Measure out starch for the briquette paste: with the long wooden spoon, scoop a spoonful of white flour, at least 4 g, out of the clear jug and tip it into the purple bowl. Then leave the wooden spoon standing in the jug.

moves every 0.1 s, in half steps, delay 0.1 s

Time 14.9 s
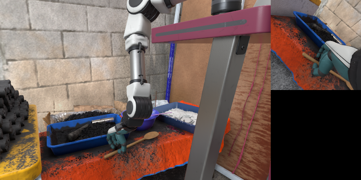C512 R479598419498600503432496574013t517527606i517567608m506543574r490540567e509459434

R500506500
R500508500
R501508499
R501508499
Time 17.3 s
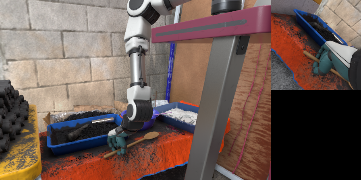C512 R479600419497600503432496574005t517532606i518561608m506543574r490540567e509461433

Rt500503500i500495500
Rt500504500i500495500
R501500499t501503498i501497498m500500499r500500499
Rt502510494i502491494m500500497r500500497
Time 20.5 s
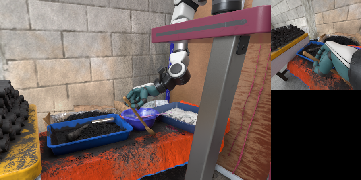C512 R493553426443569455435496576000t517535605i519556608m506545563r490543556e561443476

R522402512489504514500t503515492i503485489
R515400517490506510500
R510400518492506509500
R506402522493508510500
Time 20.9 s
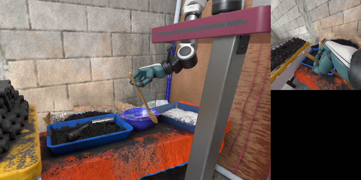C512 R498531429435559452438496579000t517535605i519556607m506545563r490543556e577429479

R501412540493508510500
R496430557493504510500
R493454557495502509500
R493470548
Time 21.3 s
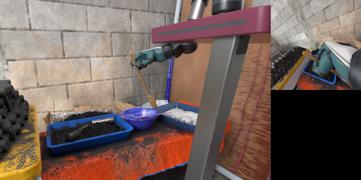C512 R497514440429552453442495582000t517535605i519556607m506545563r490543556e588413477

R495486526497500503500
R499494507
hold
hold
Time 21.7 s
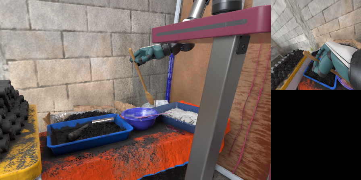C512 R497512444428550452443496582000t517535605i519556607m506545563r490543556e593410477

hold
hold
hold
R497498497
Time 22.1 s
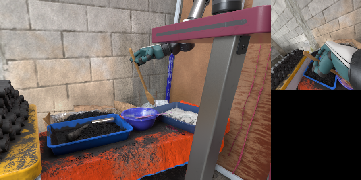C512 R497512444428550452443496582000t517535605i519556607m506545563r490543556e593410477

hold
hold
R500498497
hold
R500496508
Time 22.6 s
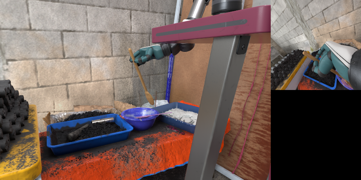C512 R497512444428550452443496582000t517535605i519556607m506545563r490543556e593411477

R499492530500502500500
R500486555499504501500
R502482579497506503500
R501480595496508504500e541492498
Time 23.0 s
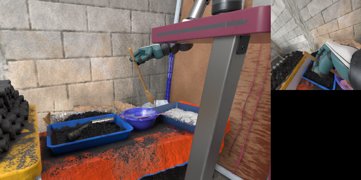C512 R497511451427549452444496583000t517535605i519556607m506545563r490543556e597409477

R501478600496510504500
R503478599496510504500
R503478599496508504500
R502478596497508503500
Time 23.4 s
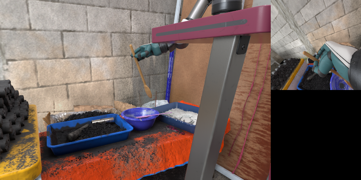C512 R497507473423545455449498586000t517535605i519556607m506545563r490543556e606409476

R504476600497508503500
R503478599496508504500
R502478596496508504500
R504480595496508504500e507518504
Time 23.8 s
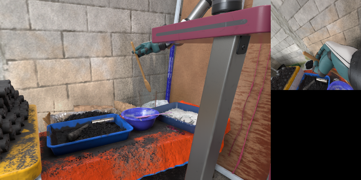C512 R497502495419541458454499589000t517535605i519556607m506545563r490543556e612412476

R507484600496508507500t502515493e502524507
R511490599495504509500e493532510
R515494600493502510500
R515506592493502513500
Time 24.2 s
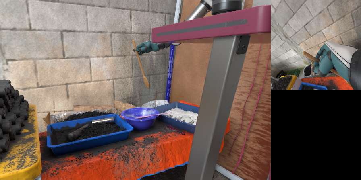C512 R499499517416536460457500590000t517535606i519556607m506545563r490543556e613417477

R512524578493502513500
R509546558493502510500
R502566535496502507500
R500578517499500504500
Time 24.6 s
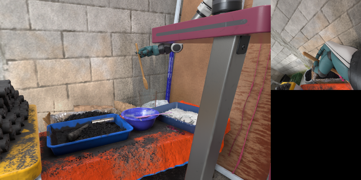C512 R502505534413526459458502591000t517535606i519556607m506545563r490543556e607428481

R499580504e485582505
R496574499499502501500
R496572496
R494568494501502499500
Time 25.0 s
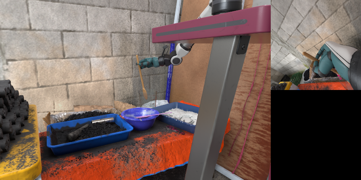C512 R502522537412524458458502590000t517535606i519556607m506545563r490543556e603445482

R494554494
R493542493503500497500
R491530492504500496500
R490520493503500494500
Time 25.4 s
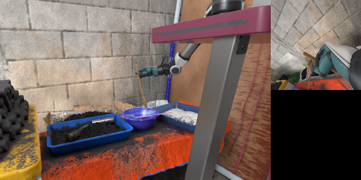C512 R500536536412525459458502591000t517535606i519556607m506545563r490543556e599456481

R491518495503500494500
R493516493504500496500e497516497
R493512493503502497500
R496504496
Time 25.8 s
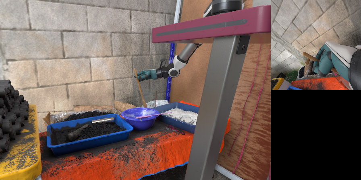C512 R499541535413529459458501591000t517535606i519556607m506545563r490543556e597459481

R498500496501500499500
hold
hold
hold
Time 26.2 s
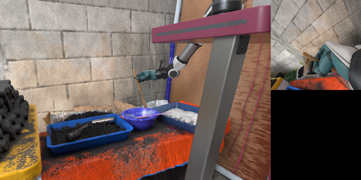C512 R498542534413530460458501591000t517535606i519556607m506545563r490543556e598459481

hold
hold
R500494500
hold
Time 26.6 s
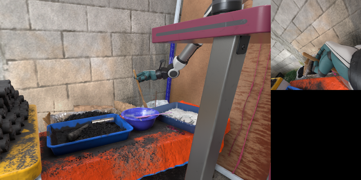C512 R498542534413530460458501591000t517535606i519556607m506545563r490543556e598459481

hold
hold
hold
Rt504514494i504485489
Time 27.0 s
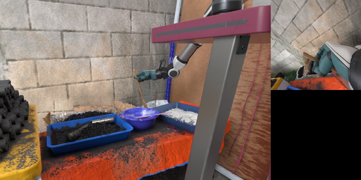C512 R498542534413530460458501591000t517535606i519556607m506545563r490543556e597459481

hold
hold
hold
hold
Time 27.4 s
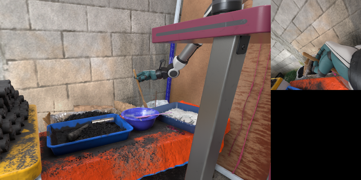C512 R498542534413530460458501591001t517535606i519555607m506545563r490543556e597459481

hold
hold
hold
hold
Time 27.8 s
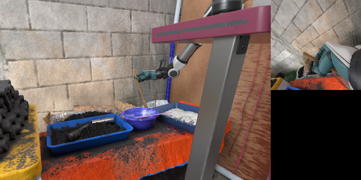C512 R498542534413530460458501591001t517535606i519555607m506545563r490543556e597459481

Rt502511495i503488492
Rt501504499i501496498
Rt500499500i500501500
Rt500496501i500503500
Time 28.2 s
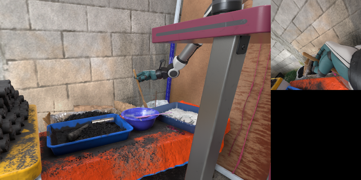C512 R498542534413530460458501591001t517534606i519556607m506545563r490543556e597459481

Rt500495500i499504499
Rt500490499i499512499m500499505r500498504
Rt500493499m500498507r500497506
Rt500497500i499507501m500499508r500498508
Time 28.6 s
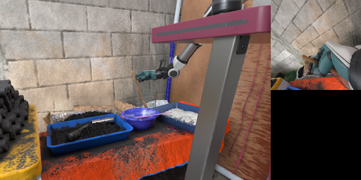C512 R498542534413530460458501591010t517529606i518561607m506545563r490542556e597459481

Rm500500506
Rm500500505r500500504
hold
Rr500500502
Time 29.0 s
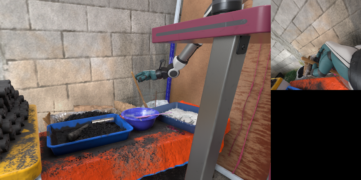C512 R498542534413530460458501591016t517525606i517568608m506544572r490540564e597459481

hold
hold
hold
Rt500498504i500504506m500500505
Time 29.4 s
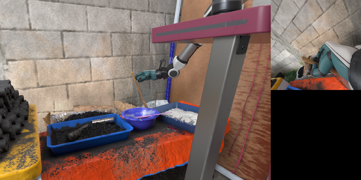C512 R498542534413530460458501591015t517526606i517568608m506543574r490540566e597459481

Rt501488514i500515515m499505523
Rt500475517i502528516m499528544
Rt499468512i506529510m500552544
Rt500474504i506521502m501553528
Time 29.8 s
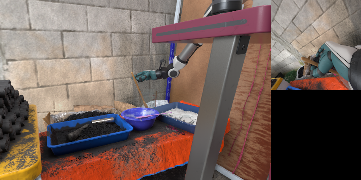C512 R498542534413530460458501591036t518515619i517584622m505548597r490540566e597459481

Rt498486500i505510500m502539509
Rt498494499i502504499m501519501
hold
hold
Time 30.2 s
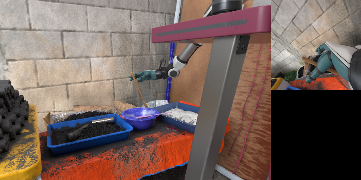C512 R498542534413530460458501591096t516489623i523605624m506604626r490540566e597459481

Rt500499500
hold
hold
R501498499t500512501i500492500m500490499
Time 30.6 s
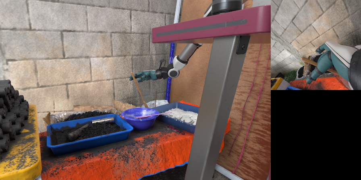C512 R498542534413530460458501591096t515488623i523603625m506606626r490540566e597459481

R501500499t500513501i500489500m500488499
R501502499503502500500t500514501m500489500
R503502497503504500500i501490499m500487500
R504504498504504501500t500505499i501488500m500487501
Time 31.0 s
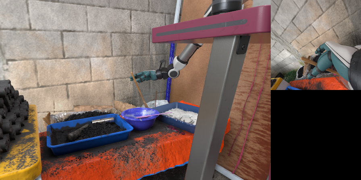C512 R498542535413530461459500591078t515501626i523593625m506595625r490540566e598460481

R504504498504504501500t500510500i500487500m500488500
R504504498504504501500t500512500i500487500m500488500
R504504498t500510500i500488500m500488500
R503506497503504500500t500509500i500489500m500488500
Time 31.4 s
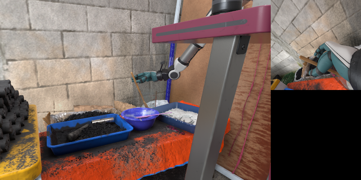C512 R499544535412531464461497592054t515510625i524578625m506581625r490540566e600462481

R503504497504504501500t500509500i500495500m500495500
R504504498504504501500t500510500i500496500m500495500
R504504498504504501500t500501499m500497499
R504504498t500505499i499495500m500493499r500500498
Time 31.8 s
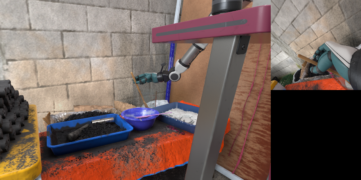C512 R500546535411531467464495593033t515521625i524569625m506571626r490540566e601464480

R504504498504504501500t500502500i500499500m500499500r500500499
R504504498t500507499i500498499m500499499r500500499
R504506498503504500500t500499500i500501500m500501500r500500501
R501506499504504501500t500501500i500502500m500501500
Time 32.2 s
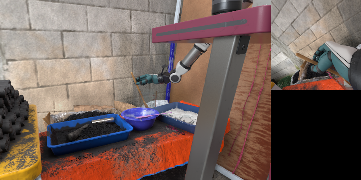C512 R501547535410531470466492594026t515525624i524566625m506567625r490540565e603466480

R503504497504504501500m500501501
R504502498504504501500
R506504500
R504506498504502501500
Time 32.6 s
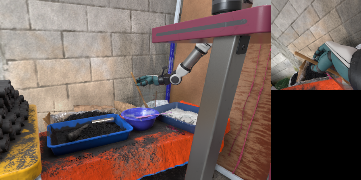C512 R502549535409531474469489595026t515526624i524567625m506567625r490540566e605469479

R503504497504504501500
R501502499
R501500499
hold
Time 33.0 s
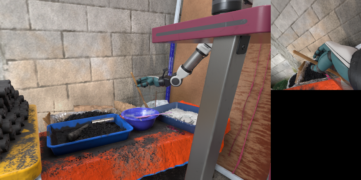C512 R503551536408531476471487595026t515526624i524568625m506567625r490540566e605471478

hold
hold
hold
hold
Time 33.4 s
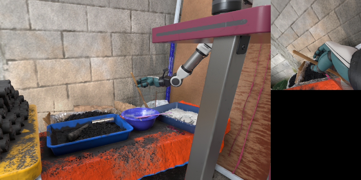C512 R503551536408531476471487595026t515526624i524568625m506567625r490540566e605471478

R499496499501502499500t500504500i500496500m500495500
R496496499
Rt500504500i500496500m500495500
Rt499504500i500496500m500495500
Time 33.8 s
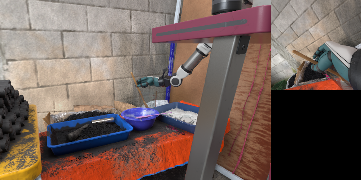C512 R502551536408532477472487595021t516529624i524565625m506564625r490540566e606471478

Ri500496500m500495500
Rt500503500i500496500m500495500
Rt500504500i500495500m500495500
Rt500504500i500495500m500494500
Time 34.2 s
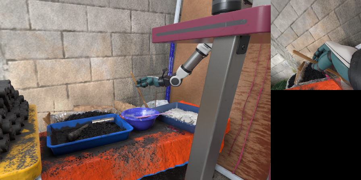C512 R502551536408532477472487595012t515532624i524560625m506558626r490540566e606471478

Rt500499500i500495500m500500499
Rt500502500i500499500m500498499
Rt501507498i499499499m500496498r500500499
Rt501513497i499498499m499494498r500500497
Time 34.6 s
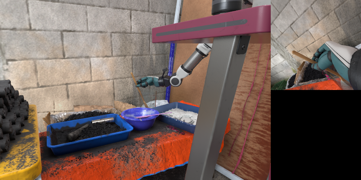C512 R502551536408532477472487595010t515532625i524556626m507557626r490540566e606471478

Rt501513496i499496498
Rm499493497r500500497
Ri499495498r500500497
hold
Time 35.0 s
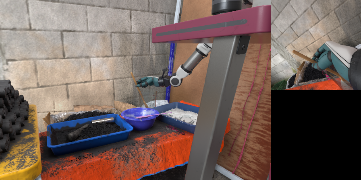C512 R502551536408532477472487595008t515534624i523557625m506557626r490540563e606471478

Rr500500497
hold
Rr500501497
Rt502514495i499494498m500492496
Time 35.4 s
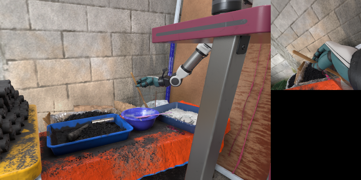C512 R502551536408532477472487595008t515534624i523557625m506557626r490540560e606471478

Rt502520493i499491497m499489495r500501498
R501496499501498499500r500501498
R501494501498492496500
R502494504493486493500r500501499
